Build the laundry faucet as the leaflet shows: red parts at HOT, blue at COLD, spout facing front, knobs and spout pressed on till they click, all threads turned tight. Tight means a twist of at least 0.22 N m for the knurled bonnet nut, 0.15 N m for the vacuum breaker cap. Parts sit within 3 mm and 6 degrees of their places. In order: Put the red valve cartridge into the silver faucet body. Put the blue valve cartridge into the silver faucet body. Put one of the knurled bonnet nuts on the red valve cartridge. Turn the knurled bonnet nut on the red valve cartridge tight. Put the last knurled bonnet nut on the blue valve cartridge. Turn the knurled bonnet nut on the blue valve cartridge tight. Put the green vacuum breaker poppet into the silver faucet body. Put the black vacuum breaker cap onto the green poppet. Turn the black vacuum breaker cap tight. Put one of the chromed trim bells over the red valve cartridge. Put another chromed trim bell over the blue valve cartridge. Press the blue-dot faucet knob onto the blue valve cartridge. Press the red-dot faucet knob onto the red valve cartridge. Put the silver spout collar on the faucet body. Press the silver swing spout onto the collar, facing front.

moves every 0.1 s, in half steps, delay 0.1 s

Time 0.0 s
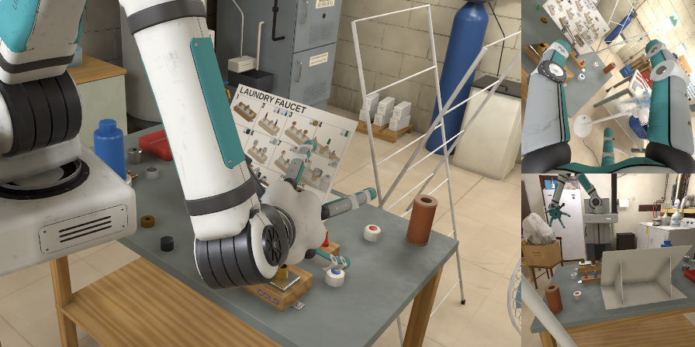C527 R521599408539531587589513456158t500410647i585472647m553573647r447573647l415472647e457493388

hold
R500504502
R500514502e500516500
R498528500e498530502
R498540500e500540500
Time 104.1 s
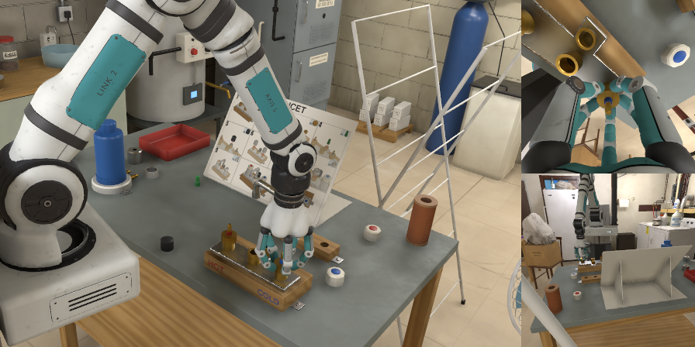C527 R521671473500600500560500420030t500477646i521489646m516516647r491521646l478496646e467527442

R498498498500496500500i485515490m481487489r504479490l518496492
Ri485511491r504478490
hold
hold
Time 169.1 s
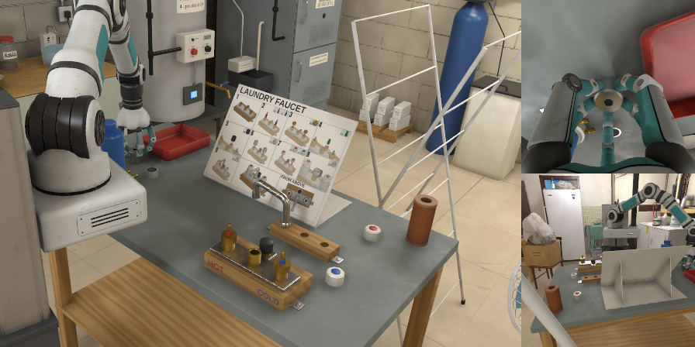C527 R411684628500600500592500461041t500473646i527492646m517524646r483523646l474492647e413557549

R500472498
R501460496506500501500r507491495
R504458493516502501500
R513466486524504501500
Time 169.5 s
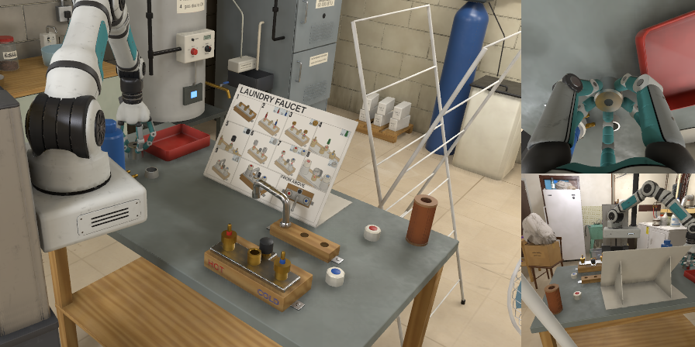C527 R411679628500600502592501461041t500473646i527491646m517524646r483523646l474492647e414553547

R522474482530506502500
R531478478533508500500
R540480473533508500500
R545482468533510500500
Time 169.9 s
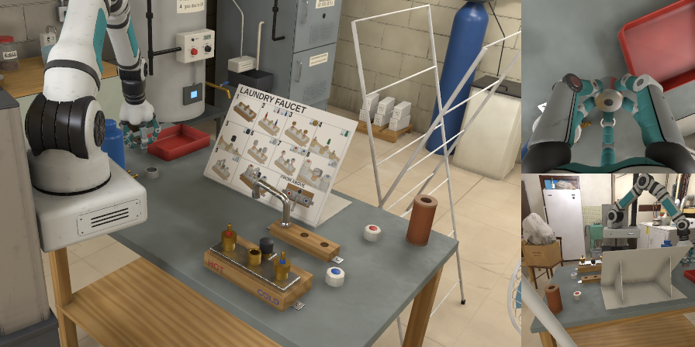C527 R417673625500597526590511458041t500473646i527491647m517524646r484523646l474492647e416541538

R550484465531512500500
R553484462531514498500
R561486459533516498500
R566488456533516498500
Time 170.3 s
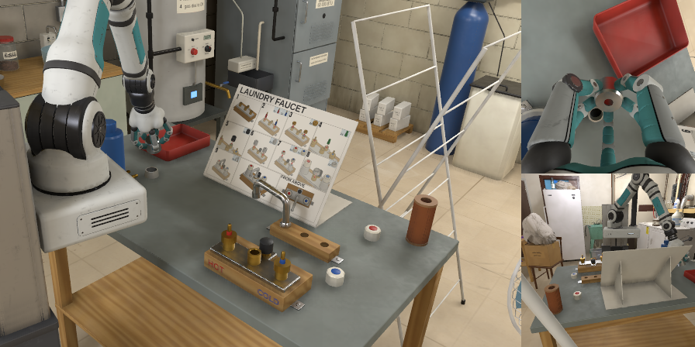C527 R428669619504588548586522453041t500473646i527491647m517523646r484523646l474492647e420533529

R575488452531518498500
R578488448531520498500
R580490445529522498500
R583488441527524497500
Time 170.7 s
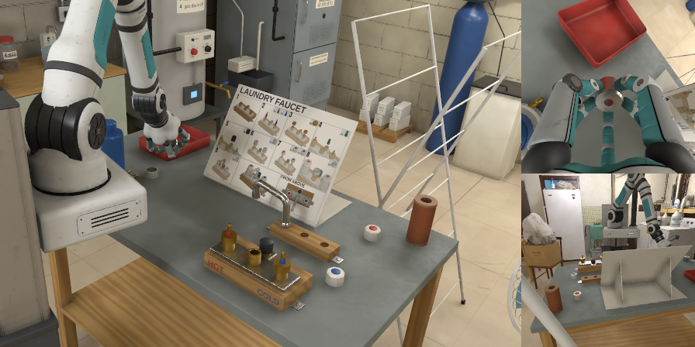C527 R444667609513574566579532448041t500473646i527491647m517523646r484523646l474492647e426529524

R584488437525528499500
R584488435520528500500m493489495l514503493
R583488433516528501500
R580486428510530502500
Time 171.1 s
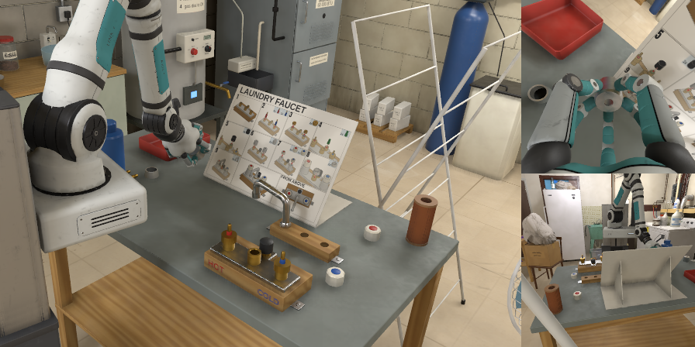C527 R463664595527562574568542440041t500473646i527491647m517523646r484523646l474492647e434528520

R576482425503530505500
R573476423496528509500
R567472420489528512500
R557470418483526515500
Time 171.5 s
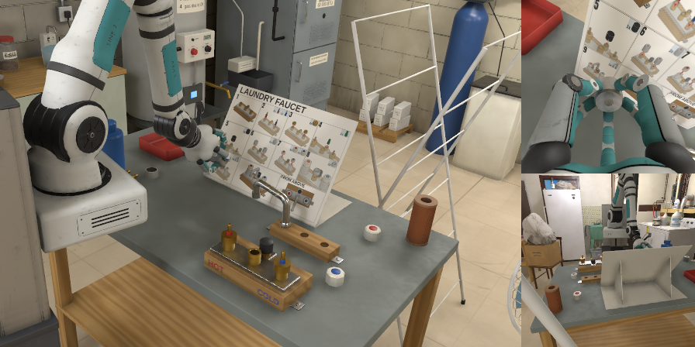C527 R479660579539564567551546427041t500473646i527491647m517523646r484523646l474491647e439524512

R549468418476524516500
R539466416474522517500
R531466414474520519500
R524470421476516520500
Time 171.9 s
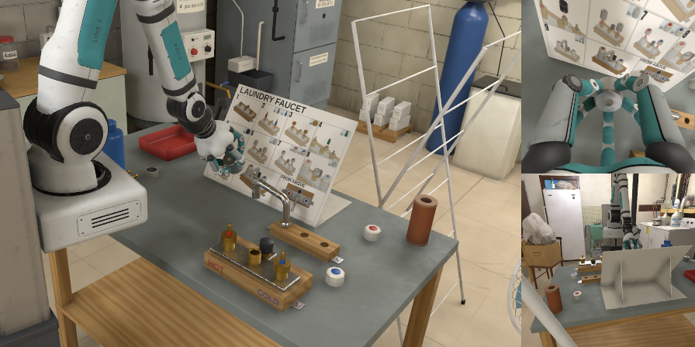C527 R489654560540578548532538413041t500473646i527491647m517523646r484523646l474491647e434516495

R517478436480512516500
R515482446483510513500
R513482444485510513500
R511480427485514515500
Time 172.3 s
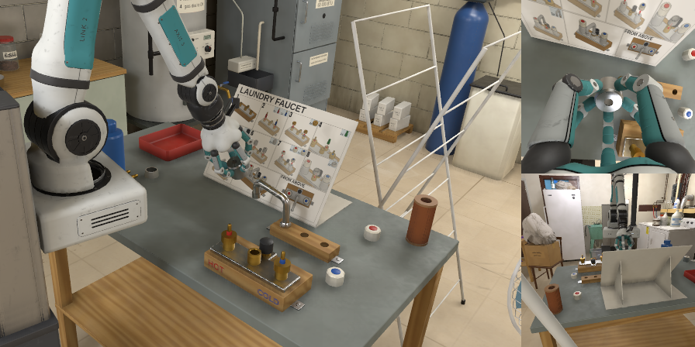C527 R492650547534588533520528406041t500473646i527491647m517523646r484523646l474491647e429513484

R510480410482516519500
R507482402482518519500
R505484403482518519500
R501488402484520519500
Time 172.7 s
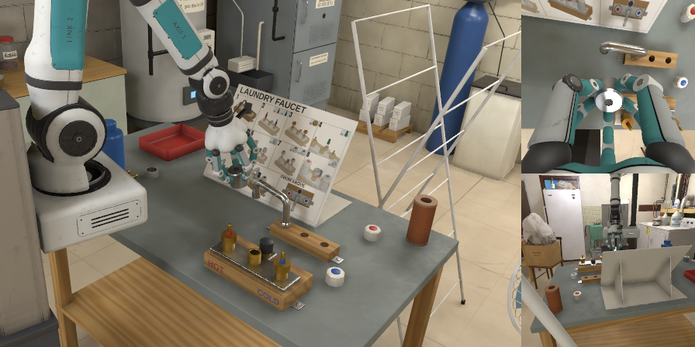C527 R493646527525595519505519402041t500473646i527491647m517523646r484523646l474491647e423511476

R501490402484522519500
R499494402484522519500
R498498406485520522500
R499508422487516522500
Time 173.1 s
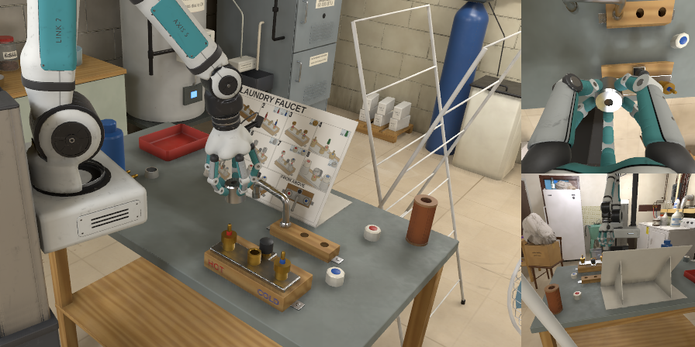C527 R492645507512599507487508401041t500473646i527491647m517523646r484523646l474491647e419511473

R501520443490512520500
R502532470491506513500
R500534488495502505500
R498520498
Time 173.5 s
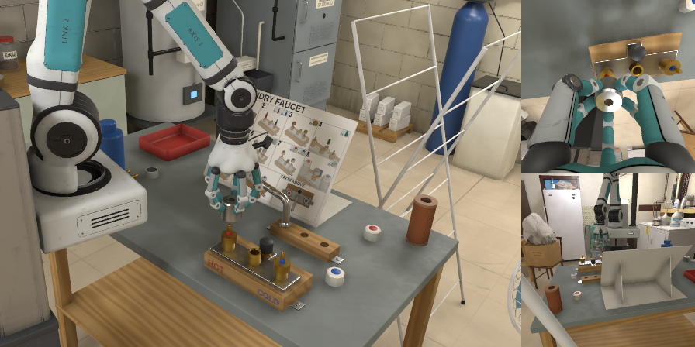C527 R492650496500600501480500402041t500473646i527491647m517523646r484523646l474491647e426512474

hold
R498500498
hold
hold
hold
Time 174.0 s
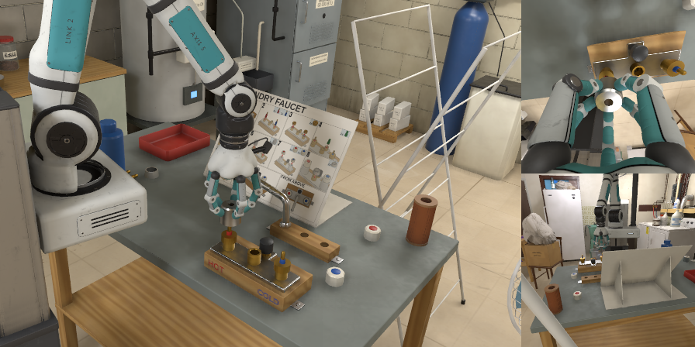C527 R492652496500600500480500402041t500473646i527491647m517523646r484523646l474491647e429512475

R499512504
R496526509
R498536508
R500538502
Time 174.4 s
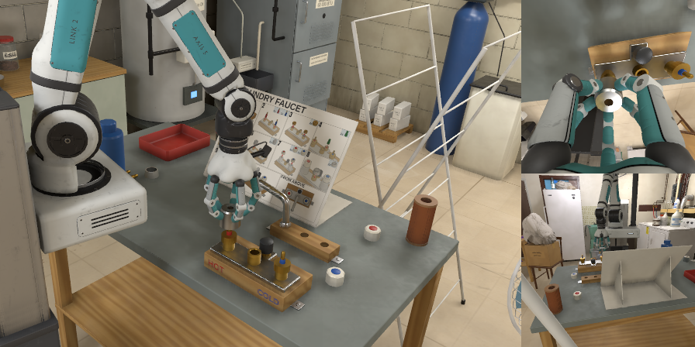C527 R491656498500600500479500402041t500473646i527491647m517523646r484523646l474491647e431513477

R500538498
R498538498
R498540498
R498538498
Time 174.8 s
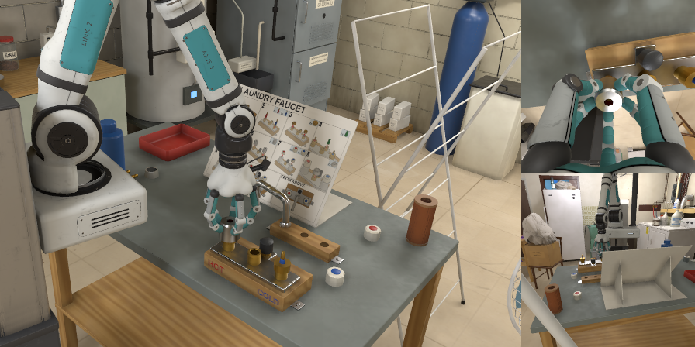C527 R491665498500600500479500402041t500473646i527491647m517523646r484523646l474491647e440515480

R500530498
R500520498
Rl513504495
hold
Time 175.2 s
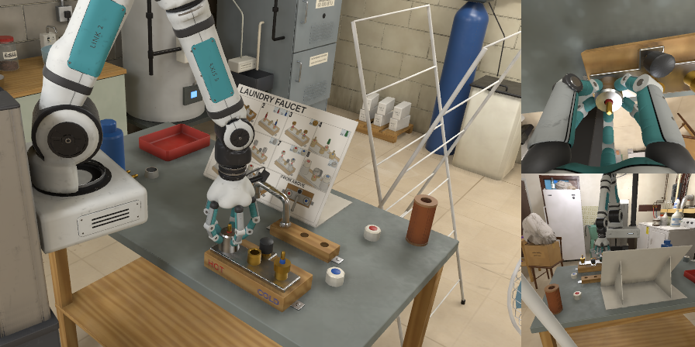C527 R491671498500600500479500402041t500473646i527491647m517523646r484523646l474491647e447517482

R498498500
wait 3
Rt500505498i493502497m497494498r503495498l507502497
Rt500499500i499500500m500499500r500499500l501500500
Ri501500500m500501500r500501500l499500500
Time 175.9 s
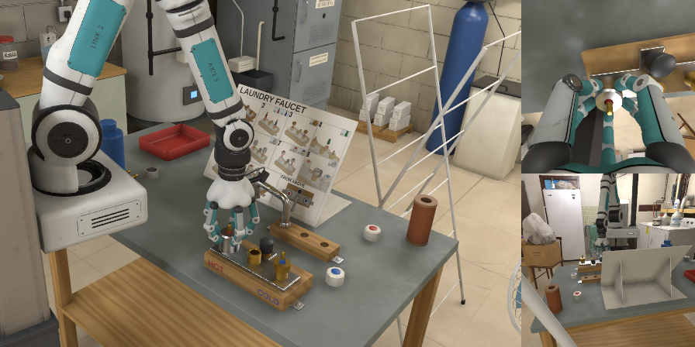C527 R491671498500600500479500402041t500473646i528491647m517524647r484523646l474492647e447518482

Rt500499500m500501500r500501500
Ri501500500r500501500l499500500
Rt500499500m501501500r499501500
Rt500495499i504498499m503504499r497504499l495498499
Rt500492499i507497499m505507499r495506499l491497499
Rt500491500i508497499r494507500l490496499
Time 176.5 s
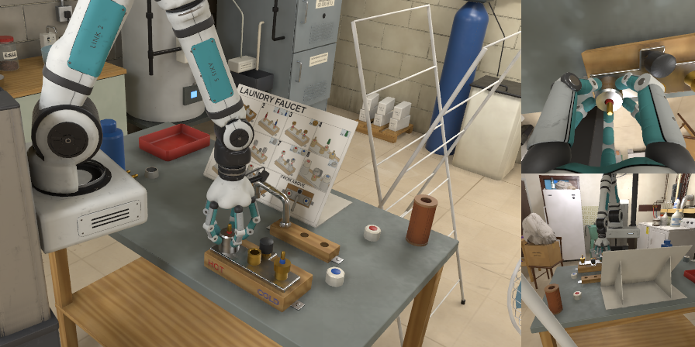C527 R491671498500600500479500402046t500470647i530491647m519526647r482525647l472491647e447518482

Ri506498500m503504500
Rr498502500
Rr499500500l499500500
Rt500499500
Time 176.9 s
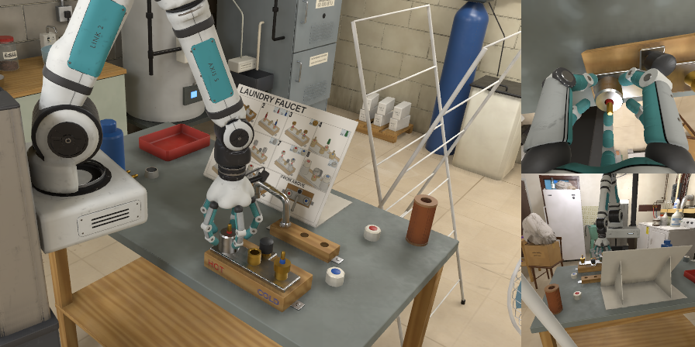C527 R491671498500600500479500402063t500460646i538488646m523532646r476532646l462488646e447518482

R500498498
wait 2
R498488498
R498470498
R500450510503498496500
R502436531506498489500
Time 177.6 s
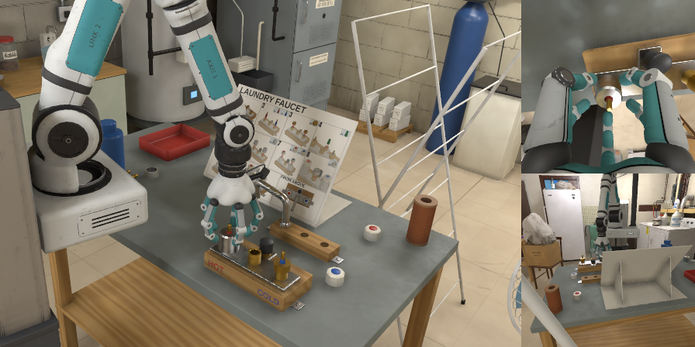C527 R491668498500600500479500402063t500460646i538488646m523532646r476532646l462488646e444516481

R501442555510494482500
R502462582513490478500
R501482598515488478500
R498496604516488479500
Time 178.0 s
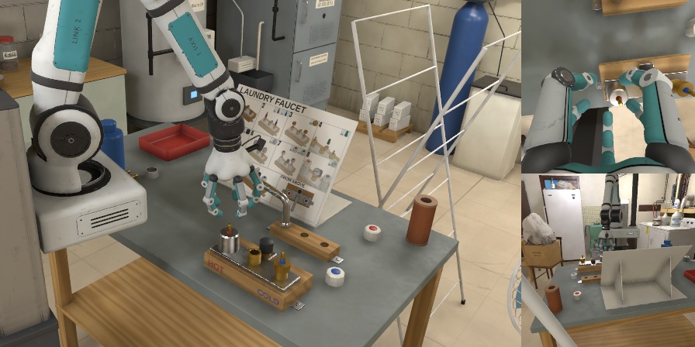C527 R492656510512599507484508402064t500460646i538488646m523532646r476532646l462488646e431513479

R494506603520488480500
R490510602522486482500
R489510587522488484500
R488508561516494489500
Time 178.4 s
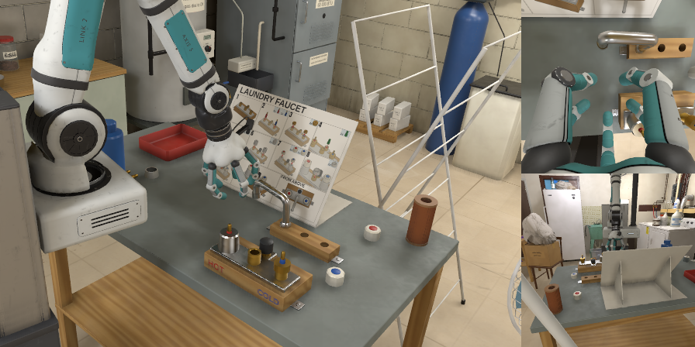C527 R492657533526594521496523403064t500460646i538488646m523532646r476532646l462488646e431513484

R489504536511496494500
R492500521
hold
hold
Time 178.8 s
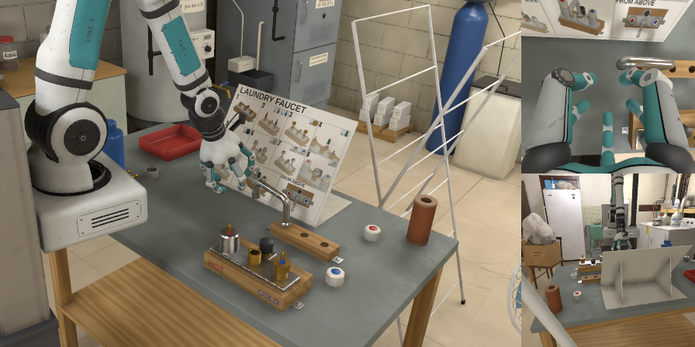C527 R491658542530591529501530405064t500460646i538488646m523532646r476532646l462488646e433514488

hold
hold
R494486509497498504500
R487472522495496507500
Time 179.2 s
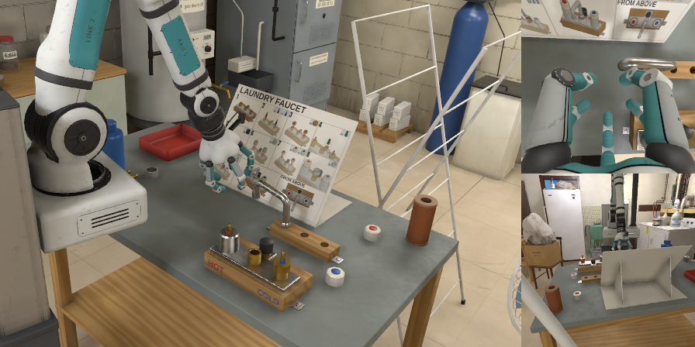C527 R490658543530591529501530405064t500460646i538488646m523532646r476532646l462488646e433514488

R476462540497492505500
R462462556499488504500
R451470570501484504500
R446482577504484503500
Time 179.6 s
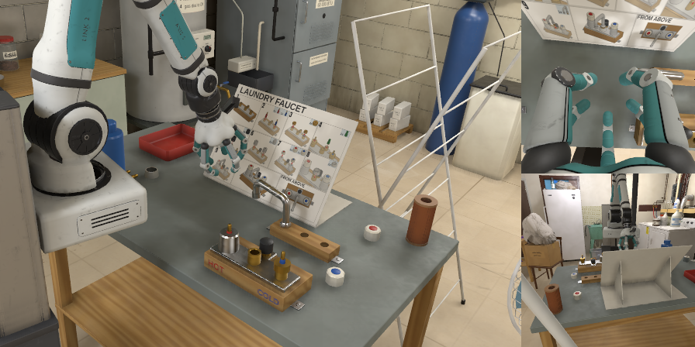C527 R484650554524592529507528404064t500460646i538488646m523532646r476532646l462488646e428513486

R442492578506484501500
R438498575508484500500
R438504575513484498500
R438514573517484497500
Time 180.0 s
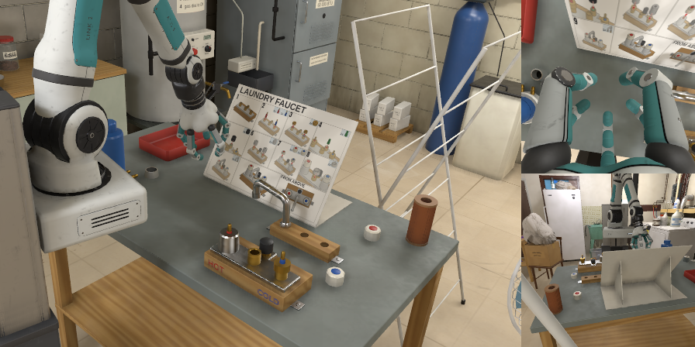C527 R471649572521591536519532407064t500460646i538488646m523532646r476532646l462488646e427514490

R443516570523488496500
R444516566529490496500
R447514559534492495500
R448510555536492495500
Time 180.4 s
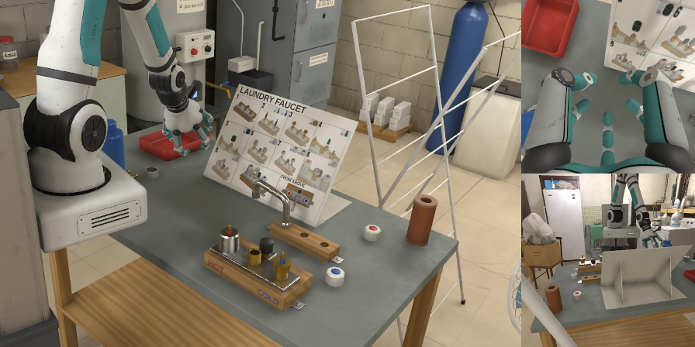C527 R459652587520583553528547416064t500460646i538488646m523532646r476532646l462488646e427516499

R450508557535492497500
R447508563535492497500
R443506570533490500500
R441502572526488501500
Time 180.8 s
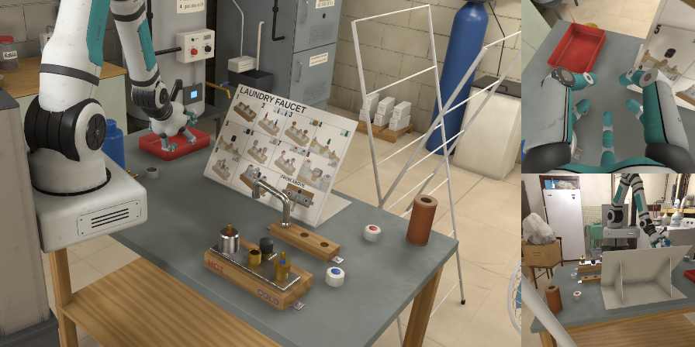C527 R448654602519566572534565432064t500460646i538488646m523532646r476532646l462488646e426520510

R437500571518488502500
R433498568509488504500
R428496563501486506500
R421496558493486507500
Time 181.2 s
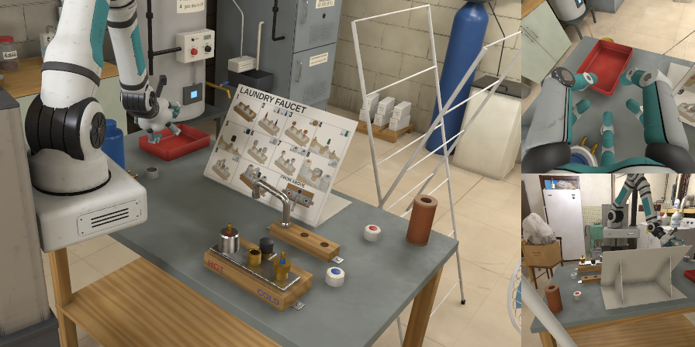C527 R434654619510559580538572442064t500460646i538488646m523532646r476532646l462488646e422526520

R415496548485486505500
R411496539478486506500
R407500524473486505500
R407504514469488504500
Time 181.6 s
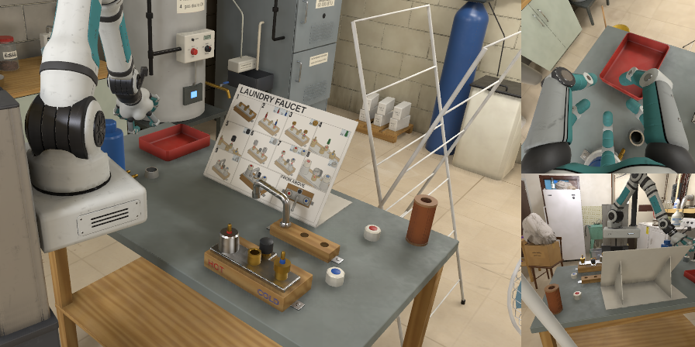C527 R414654629500569572541566437064t500460646i538488646m523532646r476532646l462488646e416528523

R409506504469490504500
R409506496469490502500
R411508488469490500500
R411512484469490500500
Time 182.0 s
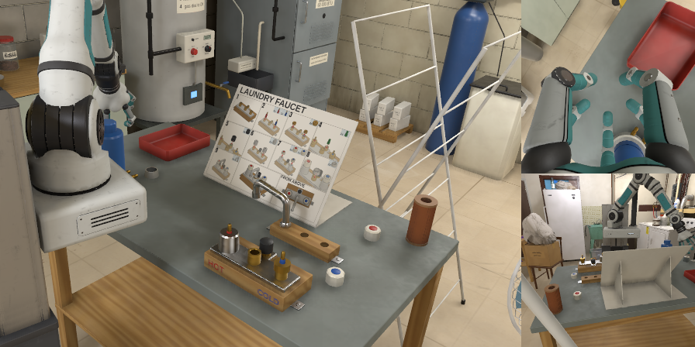C527 R394656630493584553545550426064t500460646i538488646m523532646r476532646l462488646e409530525

R416512481467492500500
R420514480468492498500
R425514479468494496500
R429518478468494496500
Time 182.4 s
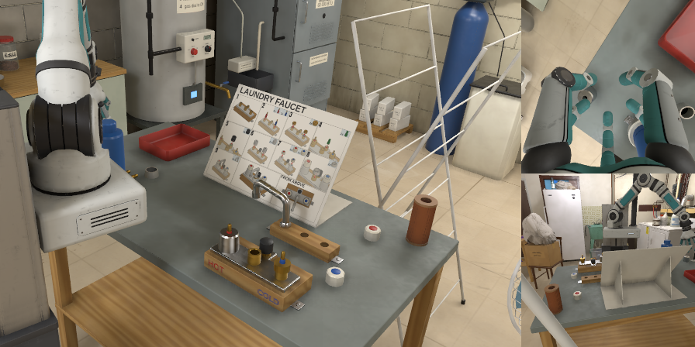C527 R376660626492595531551531420064t500460646i538488646m523532646r476532646l462488646e402534529

R435518479469496494500
R441520480471496492500
R456524485473498493500
R472528488477502493500
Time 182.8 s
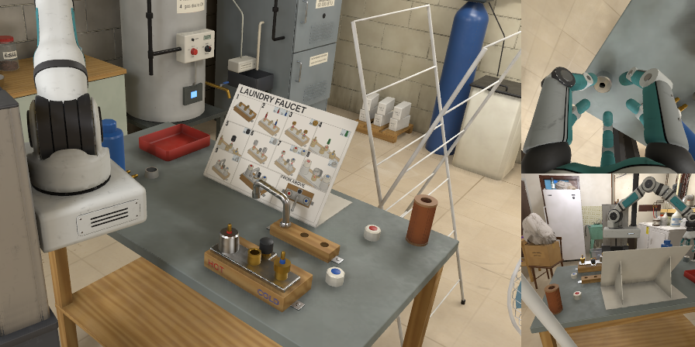C527 R362665621497600509554509416064t500460646i538488646m523532646r476532646l462488646e393543535

R487530493487502495500
R496530497
R502520498
hold
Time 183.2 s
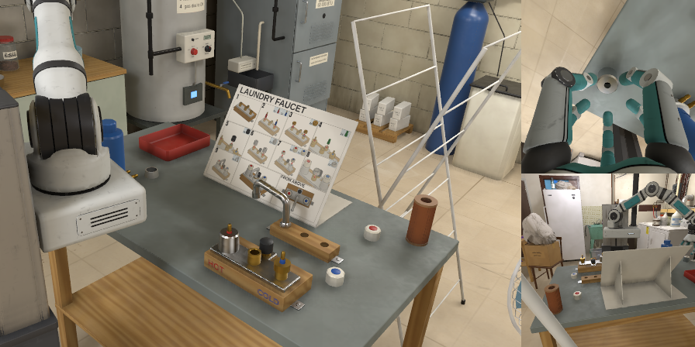C527 R360672620500600500554500416064t500460646i538488646m523532646r476532646l462488646e390551540

hold
hold
R498514498
R498530500
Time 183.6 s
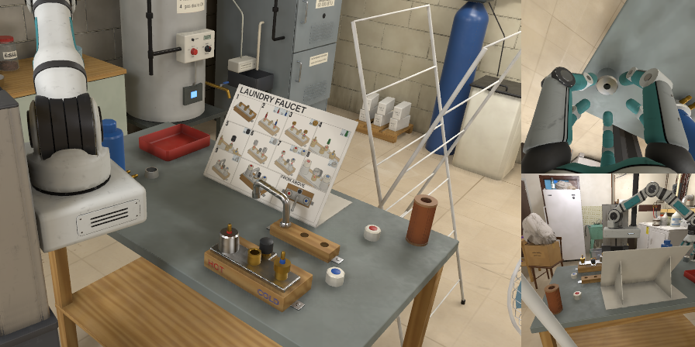C527 R360672620500600500554500416064t500460646i538488646m523532646r476532646l462488646e390551541

R498540500
R498540500
R500534498
R500522498
